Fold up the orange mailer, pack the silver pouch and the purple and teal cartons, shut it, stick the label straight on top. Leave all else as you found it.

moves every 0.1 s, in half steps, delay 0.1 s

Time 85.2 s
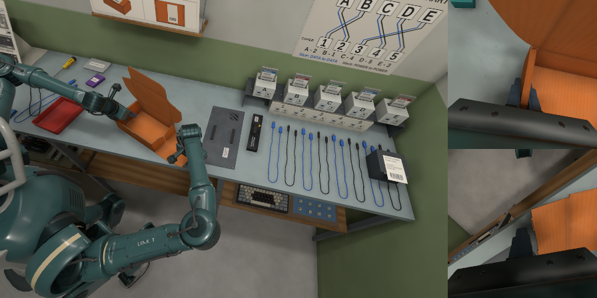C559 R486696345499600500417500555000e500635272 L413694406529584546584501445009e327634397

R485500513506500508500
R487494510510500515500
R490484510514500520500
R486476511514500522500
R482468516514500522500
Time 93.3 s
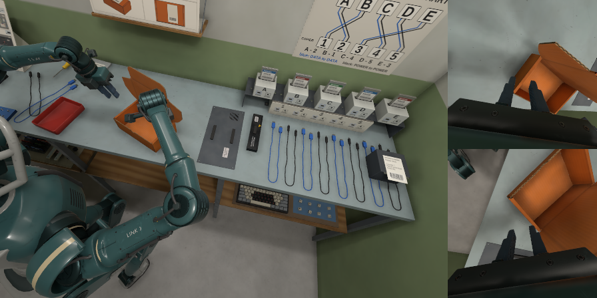C559 R460663364493596526456474586028e492621281 L402662404526596504596474492028e317627393

R534456517485546527500 L502458538469454503500
R536460521485546527500 L507460538469454503500
R529466525483546526500 L512466534472454503500
R523474528485548524500 L517474531473452505500
R519482530487550519500 L522482529477450506500
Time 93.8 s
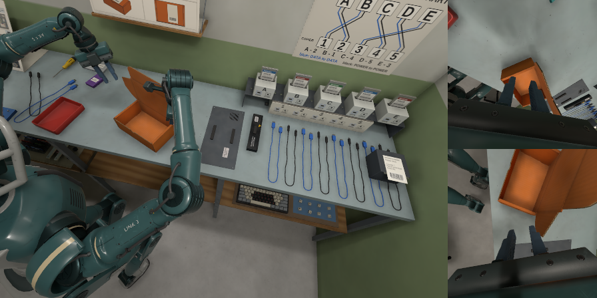C559 R469650369477596517504483599028e488619288 L403650414526596486589482542028e325622393

R517486531486552514500 L524486527482448507500
R513490535486552511500 L526488525485448507500
R509492537489548511500 L529492525486450506500
R506496523493530507500 L519498515492470503500
R504500507
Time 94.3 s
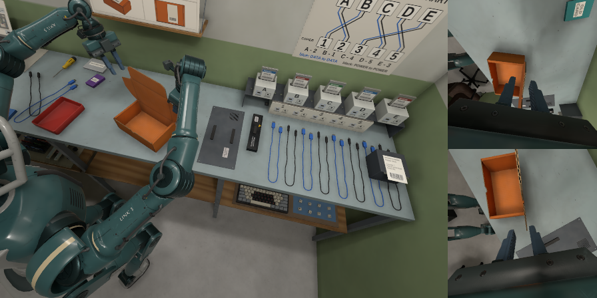C559 R473646379471594518554500584028e481619298 L410646422529594480557500582028e338620392

R500500500
hold
L501500499500500500500
hold
R499498499 L500500500
hold
